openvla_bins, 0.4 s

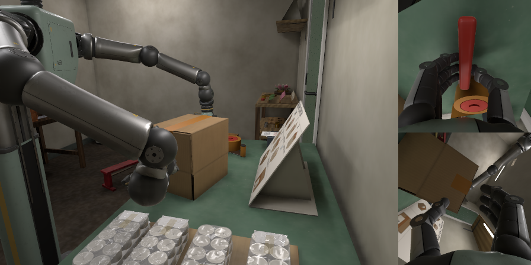R -103 42 723, -3 -26 97, -60 -77 -22, 61, tips 0 -40 145, 23 38 147, 0 38 147, -23 38 147. L 52 37 1339, 8 97 23, 65 -22 73, 16, tips 0 19 145, 23 -17 147, 0 -15 146, -23 -14 146. Base. Camera 427, -3 -96 -26

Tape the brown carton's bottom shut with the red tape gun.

128 128 128 128 128 128 123 128 128 128 128 128 128 128 128 128 128 128 128 128 128 128 128 128 128 38 128 143 134 128 119 131 128 120 131 128 122 129 128 128 128
